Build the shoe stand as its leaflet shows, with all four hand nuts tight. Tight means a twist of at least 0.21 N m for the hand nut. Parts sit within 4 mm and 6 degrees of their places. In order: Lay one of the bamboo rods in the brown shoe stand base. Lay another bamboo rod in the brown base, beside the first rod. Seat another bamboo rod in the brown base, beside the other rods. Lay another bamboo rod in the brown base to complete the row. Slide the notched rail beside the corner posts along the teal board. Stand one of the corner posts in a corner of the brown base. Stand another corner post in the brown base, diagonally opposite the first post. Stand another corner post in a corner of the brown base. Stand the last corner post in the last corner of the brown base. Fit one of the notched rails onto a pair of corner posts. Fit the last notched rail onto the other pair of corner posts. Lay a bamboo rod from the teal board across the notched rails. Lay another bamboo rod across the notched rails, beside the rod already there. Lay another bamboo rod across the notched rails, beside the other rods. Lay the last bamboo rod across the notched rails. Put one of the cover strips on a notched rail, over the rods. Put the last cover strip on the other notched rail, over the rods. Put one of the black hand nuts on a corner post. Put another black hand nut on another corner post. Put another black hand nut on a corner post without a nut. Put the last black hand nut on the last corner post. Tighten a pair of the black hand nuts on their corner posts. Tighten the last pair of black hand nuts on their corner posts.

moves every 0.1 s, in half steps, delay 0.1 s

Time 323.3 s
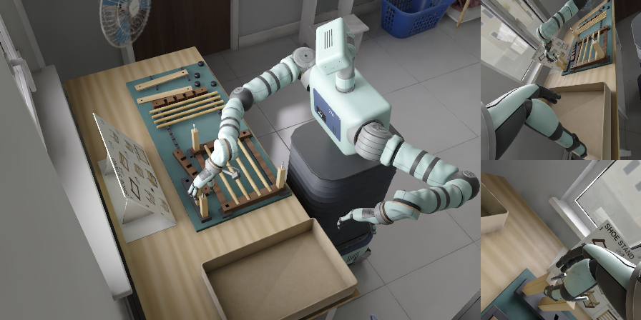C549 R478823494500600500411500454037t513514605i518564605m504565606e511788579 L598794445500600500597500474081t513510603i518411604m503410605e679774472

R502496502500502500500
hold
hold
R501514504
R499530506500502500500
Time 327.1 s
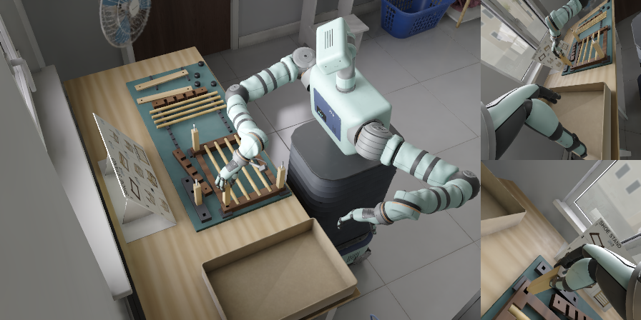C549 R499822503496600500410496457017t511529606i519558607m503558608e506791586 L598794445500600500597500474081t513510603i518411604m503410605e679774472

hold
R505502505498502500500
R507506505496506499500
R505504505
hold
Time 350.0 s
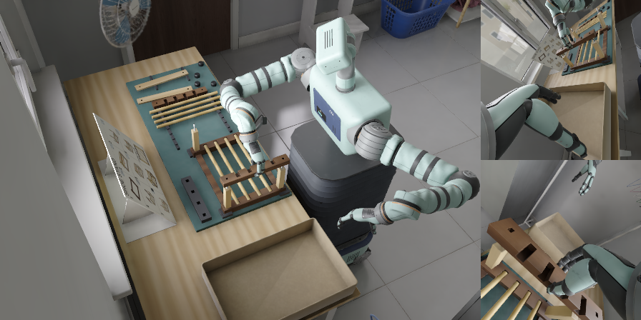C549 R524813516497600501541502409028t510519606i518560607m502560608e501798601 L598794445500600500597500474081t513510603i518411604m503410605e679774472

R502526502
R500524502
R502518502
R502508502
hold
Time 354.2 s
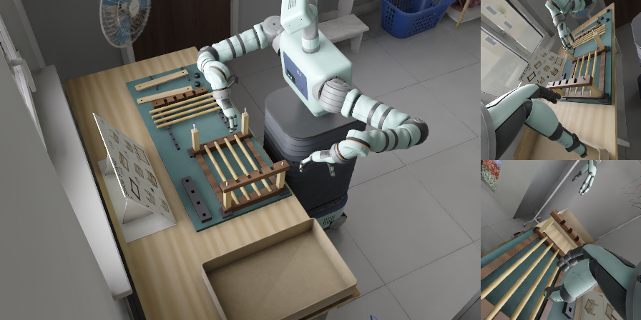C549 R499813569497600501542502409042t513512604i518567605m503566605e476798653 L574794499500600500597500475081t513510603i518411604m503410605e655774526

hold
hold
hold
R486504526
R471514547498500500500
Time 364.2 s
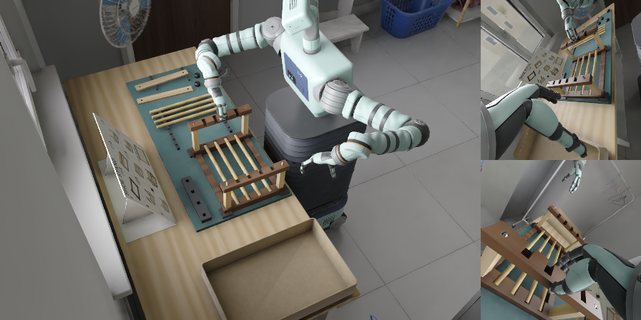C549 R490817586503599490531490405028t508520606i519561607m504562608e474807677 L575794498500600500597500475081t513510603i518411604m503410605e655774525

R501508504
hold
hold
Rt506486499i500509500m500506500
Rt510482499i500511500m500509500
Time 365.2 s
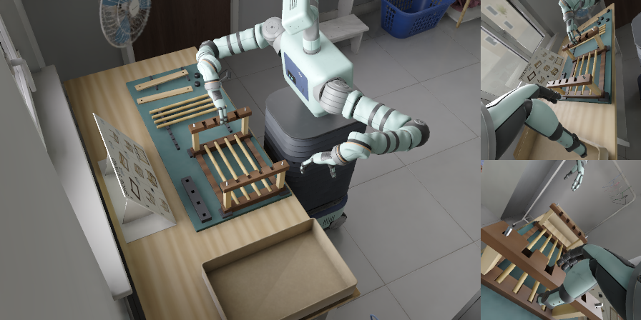C549 R490820586503599490531490405057t516501604i519570606m504570607e475809678 L575794498500600500597500475081t513510603i518411604m503410605e655774525

Rt498507500
hold
hold
hold
R490476515500500502500t500503500i499497500m500497500
R478460529500498502500t500508500i499492500m500491500
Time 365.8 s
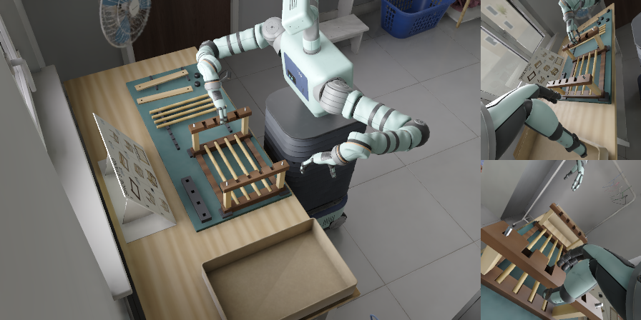C549 R490820586503599490530490405047t513509604i518569606m504569605e475809678 L575794498500600500597500475081t513510603i518411604m503410605e655774525

R461476549502494500500t500512500i500488500m500488500
R445502565506492501500t500502500i500499500m500498500e503500549
R443530567506494501500t500508499i500495499m500498499
R445550563506494503500t499500500i500497500m500497500
R447560561506494503500t500503500
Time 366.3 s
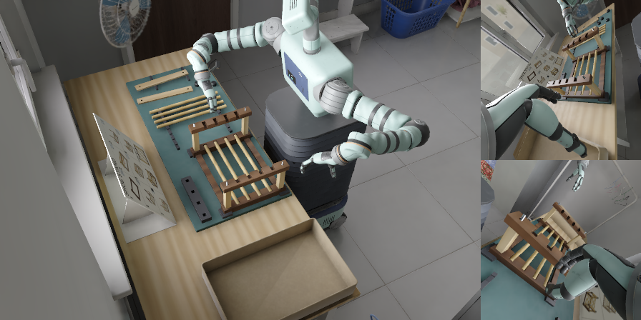C549 R479818599502600493535492407031t513517604i518561605m504561605e475807689 L575794498500600500597500475081t513510603i518411604m503410605e655774525

R449562562506494501500t500500501i500499500m499500500
R450562560506494501500t501512498i500493498m500497499
R450560560506494503500t500501500i500499500m500499500
R452560558504494503500t500505499i500497500m500498500
R457558553504494501500t499497501i500503501e516524514
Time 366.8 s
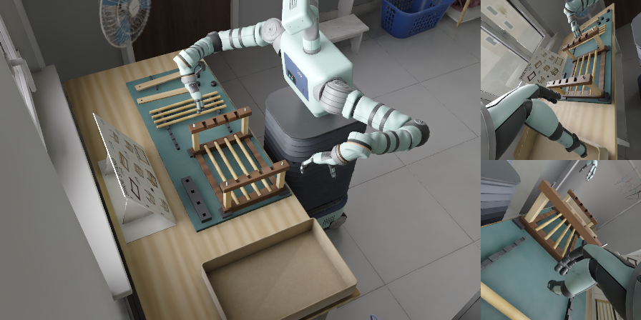C549 R464836616501600497541497409017t513525604i518554604m504557605e480813701 L575794498500600500597500475081t513510603i518411604m503410605e655774525

R469550538e513524506
R485540520504498503500
R495522507t500499500
R499506504m500501500
hold
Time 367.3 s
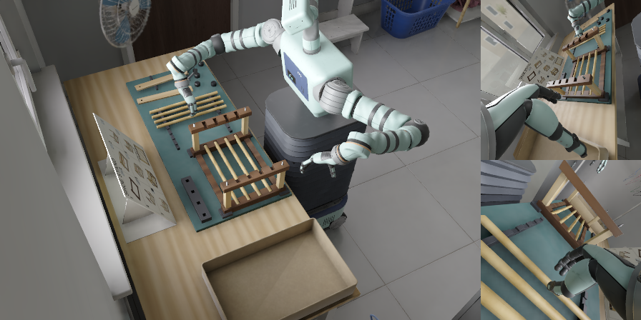C549 R457849624500600500544500410022t512522605i518556605m503556605e483818703 L574794498500600500597500475081t513510603i518411604m503410605e655774525

hold
hold
R504512501
R504526499
R502528500
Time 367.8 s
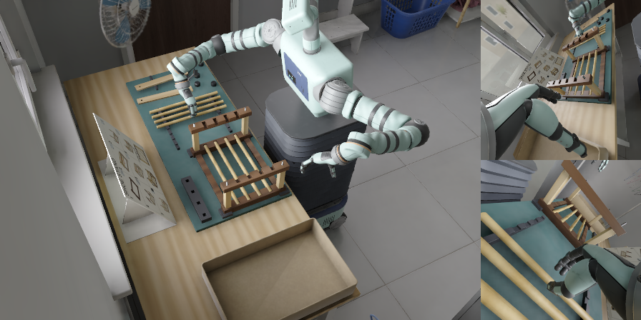C549 R457852624500600500544500410022t512522604i518556605m503557605e484820703 L575794498500600500597500475081t513510603i518411604m503410605e655774525

R502524500
R502514502
R502502502
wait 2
Rt499504501i501497501m500496501
hold
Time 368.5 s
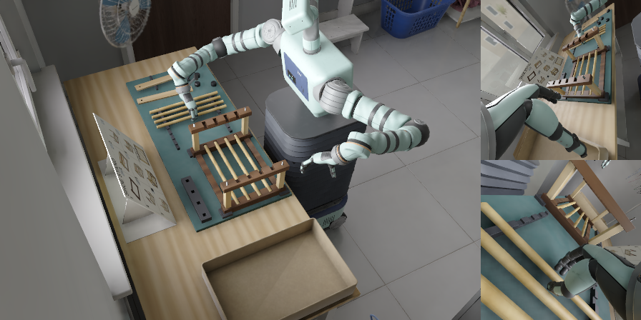C549 R457855624500600500544500410022t512522604i518556605m503557605e485822703 L575794498500600500597500475081t513510603i518411604m503410605e655774525

Rt499505500
Rt501507499i500497500m500496500
Rt501508499i499497500m500496500
Rt501508499i499497500m500496500
Rt501508499i500496500m500496500
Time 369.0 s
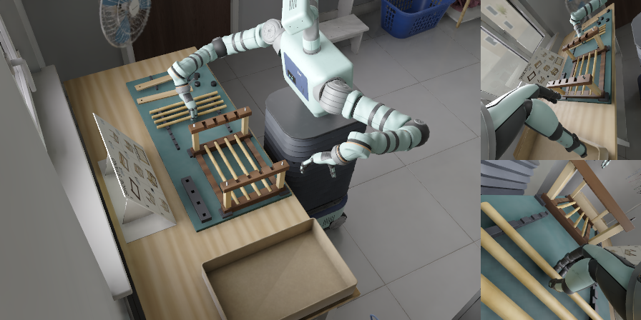C549 R457855624500600500544500410012t512527605i518552606m503552606e485822703 L574794498500600500597500475081t513510603i518411604m503410605e655774525

Rt501510498i500495499m500496500
Rt501511497i500494498m500495499
Ri500494498
Rm500495498
hold
R502496500
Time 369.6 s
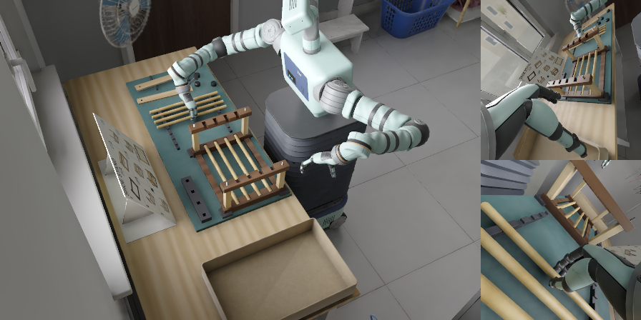C549 R457855624500600500544500410009t512528606i519550606m503550607e485822703 L574794498500600500597500475081t513510603i518411604m503410605e655774525

R502478498500502500500
R505458495500504500500
R511438481500510500500
R517424466500520500500
R520414456500526500500
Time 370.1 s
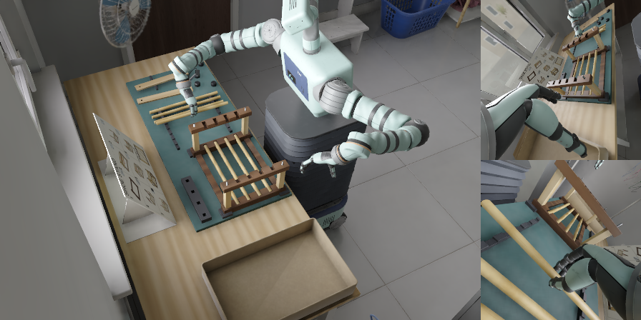C549 R458845621500600500538501408009t512528606i519550606m503550607e483818703 L574794498500600500597500475081t513510603i518411604m503410605e655774525

R523410449498528500500e475464472
R523410447498530500500e474462466
R525410447498530500500
R526414443498532500500
R527422437498536500500
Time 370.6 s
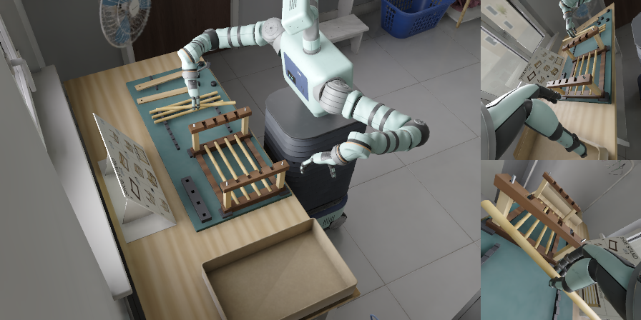C549 R465822606500600500511500401009t512528606i519550606m503550607e476806696 L574794498500600500597500475081t513510603i518411604m503410605e655774525

R534448426500542500500
R540474413500550500500e487472419
R541486405498552500500
R543490405496554499500
R543492405498554502500
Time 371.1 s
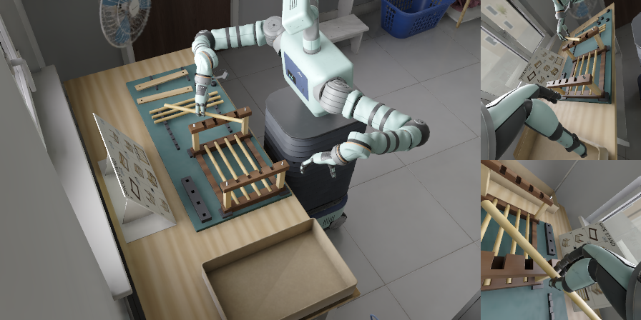C549 R474812583500600501467501405009t512528606i519550606m503550607e471794676 L575794498500600500597500475081t513510603i518411604m503410605e655774525

R541492405498554502500
R543492405498554502500
R543494405498554502500
R541494407498552500500e559466379
R538498414498548500500e568474388
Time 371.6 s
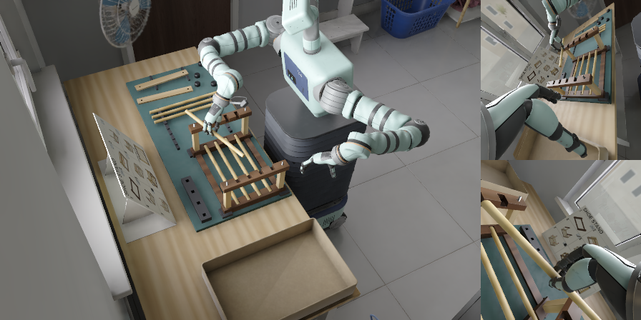C549 R486811556500600500425500434009t512528606i519550606m503550607e477781645 L575794498500600500597500475081t513510603i518411604m503410605e655774525

R531510438500536502500
R519520464500524502500
R508516485
hold
R501498504498500500500
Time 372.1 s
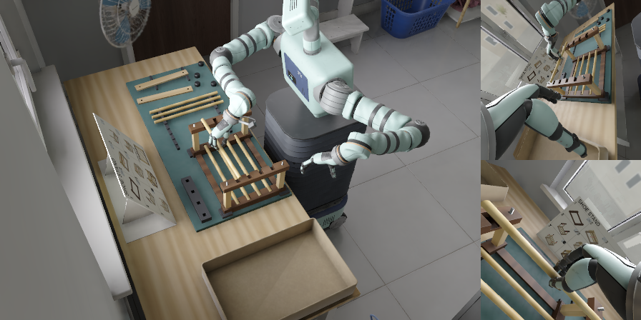C549 R491814543500600501411500454009t512528606i519550606m503550607e490778626 L575794498500600500597500475081t513510603i518411604m503410605e655774525

hold
hold
R502500498498504500500
R503502496496506499500
R502506498
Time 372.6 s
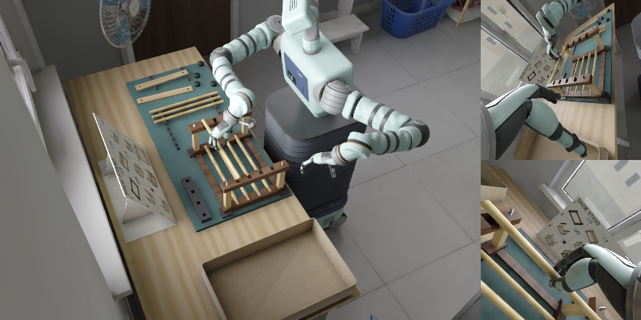C549 R491814542500600499410500455009t512528606i519550606m503550607e491778625 L575794498500600500597500475081t513510603i518411604m503410605e655774525

R502512502
R501514504
R501514504
R499508506
R499502510
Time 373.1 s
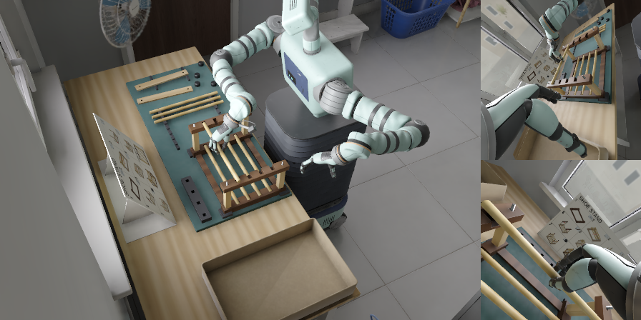C549 R491818542500600498410499456009t512528606i519550606m503550607e491781625 L575794498500600500597500475081t513510603i518411604m503410605e655774525

R499500508502500500500
R501504504504500501500
R502506502506500503500
R502504500
R502500500502500502500
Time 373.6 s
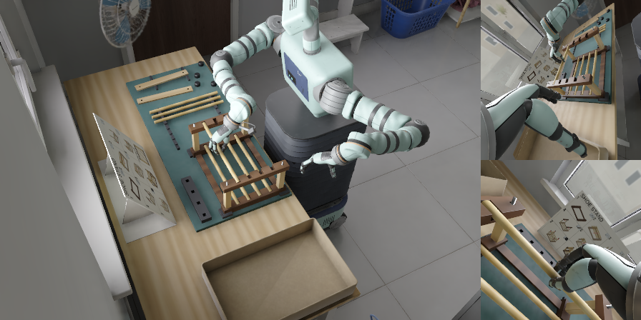C549 R491820543499600502410500456009t512528606i519550606m503550607e491781625 L575794498500600500597500475081t513510603i518411604m503410605e655774525

R502500502
hold
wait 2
R502498502t500503499i500497499m500498499
R502496502t500501500i500501500m500500501
Rt500499500m500501500
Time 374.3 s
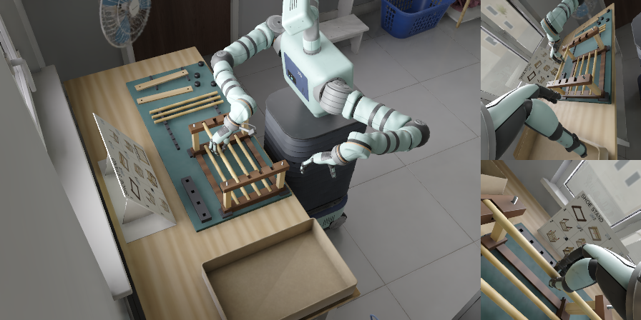C549 R491821542498600502410499456010t512528606i519550606m503550607e492781624 L575794498500600500597500475081t513510603i518411604m503410605e655774525

R501492506t500499500i500502500m500502500
R493480525500490500500t500498500i500502500m500502499
R481470548500476498500t500497500i500503500m500503500
R469474577500464498500t501494499i499507499m500507499
R461484596500454498500i499505499m500505499
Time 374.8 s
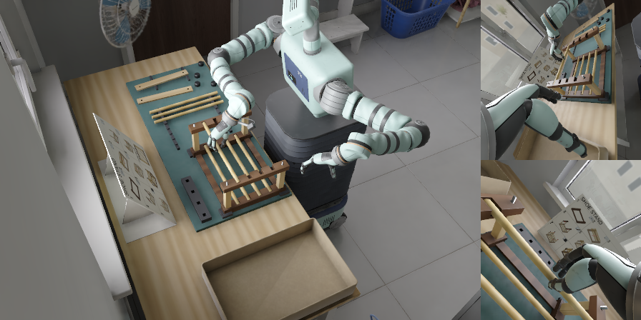C549 R489817547498600502414500448015t512525606i519553606m503553607e486781630 L575794498500600500597501475081t513510603i518411604m503410605e655774525

R458490603500450498500t501498499i499503499
R458492605502450498500i499500500m500500499
R458494603502448498500
R458496603500448498500i500499500e484542621
R458508601500450498500e494546616
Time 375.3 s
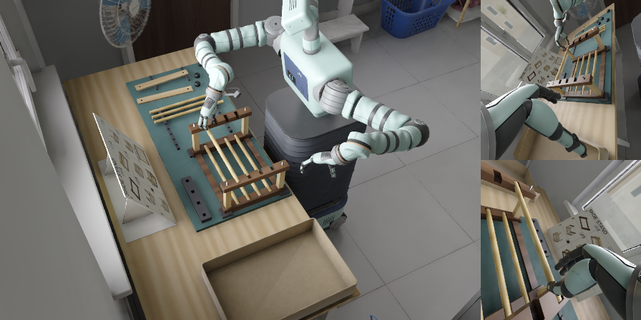C549 R478815573498600501446500416023t513522605i518557606m503557606e472788663 L574794498500600500597501475081t513510603i518411604m503410605e655774526

R460524600502452498500e506544608
R461540596503454496500e515548597
R462552590500456498500
R464558588500456498500
R464558586500458498500
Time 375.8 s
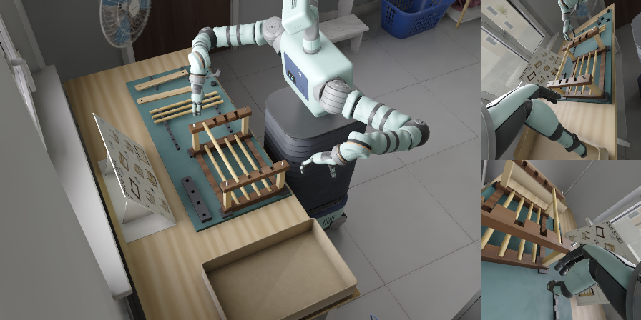C549 R467823599499600500488500401022t513522605i518557605m503557605e474801692 L575794498500600500597501475081t513510603i518411604m503410605e655774525

R466558586500458498500
R466558586500458500500
R464556586500458500500
R467554580500460500500
R476548559502470500500
